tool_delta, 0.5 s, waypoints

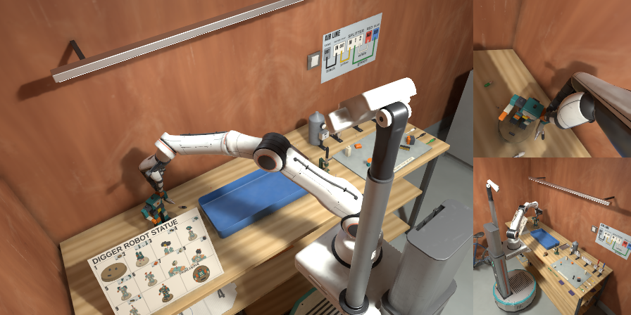R -466 1029 1034, 0 100 -4, -83 2 56, 0, tips 21 55 178, 24 72 178, 9 61 105, -14 58 93, -30 56 85. Base. Camera 1251, -8 65 75, 99 12 0

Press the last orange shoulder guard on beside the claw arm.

R500500499500500500501t500503498i500502500m500500499l501500499
